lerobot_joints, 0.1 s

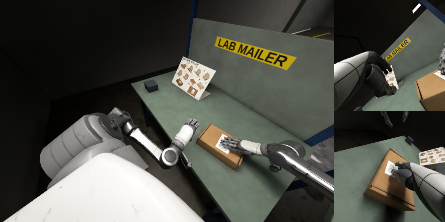R joints 57 44 -75 102 79 -45 -22, 587 -63 923, 0 -3 -100, 9 100 -3, 38, tips 30 103 103, 29 154 106, 4 160 116, -19 155 107. L joints 21 51 -81 125 -62 -92 102, 485 195 1039, 79 10 -61, -60 -8 -80, 45, tips 14 -20 134, 25 -81 135, 6 -81 135, -11 -82 131. Torso joints 865. Base. Camera 115 57 1565, 51 48 -72, 69 -73 0
{"right_j1.pos": 56.7, "right_j2.pos": 43.9, "right_j3.pos": -74.9, "right_j4.pos": 101.5, "right_j5.pos": 79.2, "right_j6.pos": -44.8, "right_j7.pos": -22.1, "right_grip.pos": 37, "right_thumb_x.pos": 30.1, "right_thumb_y.pos": 103.3, "right_thumb_z.pos": 102.7, "right_index_x.pos": 28.8, "right_index_y.pos": 154.2, "right_index_z.pos": 105.9, "right_middle_x.pos": 4.1, "right_middle_y.pos": 160.5, "right_middle_z.pos": 115.6, "right_ring_x.pos": -19.0, "right_ring_y.pos": 154.6, "right_ring_z.pos": 107.0, "left_j1.pos": 21.3, "left_j2.pos": 50.6, "left_j3.pos": -81.4, "left_j4.pos": 125.5, "left_j5.pos": -62.0, "left_j6.pos": -91.8, "left_j7.pos": 102.5, "left_grip.pos": 43, "left_thumb_x.pos": 13.6, "left_thumb_y.pos": -20.2, "left_thumb_z.pos": 133.9, "left_index_x.pos": 24.5, "left_index_y.pos": -81.0, "left_index_z.pos": 135.2, "left_middle_x.pos": 6.0, "left_middle_y.pos": -81.4, "left_middle_z.pos": 135.0, "left_ring_x.pos": -11.5, "left_ring_y.pos": -81.8, "left_ring_z.pos": 131.4, "t1.pos": 865.5, "forward.pos": 0.0, "left.pos": 0.0, "turn_left.pos": 0.0}

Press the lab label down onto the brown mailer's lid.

{"right_j1.pos": 57.7, "right_j2.pos": 44.3, "right_j3.pos": -74.8, "right_j4.pos": 102.3, "right_j5.pos": 79.3, "right_j6.pos": -46.2, "right_j7.pos": -20.9, "right_grip.pos": 35, "right_thumb_x.pos": 30.1, "right_thumb_y.pos": 104.2, "right_thumb_z.pos": 101.4, "right_index_x.pos": 29.2, "right_index_y.pos": 154.5, "right_index_z.pos": 105.5, "right_middle_x.pos": 4.2, "right_middle_y.pos": 160.8, "right_middle_z.pos": 115.2, "right_ring_x.pos": -19.1, "right_ring_y.pos": 155.9, "right_ring_z.pos": 105.7, "left_j1.pos": 21.2, "left_j2.pos": 50.6, "left_j3.pos": -81.4, "left_j4.pos": 125.5, "left_j5.pos": -62.0, "left_j6.pos": -91.8, "left_j7.pos": 102.5, "left_grip.pos": 43, "left_thumb_x.pos": 13.2, "left_thumb_y.pos": -20.5, "left_thumb_z.pos": 133.9, "left_index_x.pos": 24.5, "left_index_y.pos": -81.1, "left_index_z.pos": 135.1, "left_middle_x.pos": 6.0, "left_middle_y.pos": -81.5, "left_middle_z.pos": 135.0, "left_ring_x.pos": -11.4, "left_ring_y.pos": -81.7, "left_ring_z.pos": 131.8, "t1.pos": 865.6, "forward.pos": 0.0, "left.pos": -0.1, "turn_left.pos": 0.0}
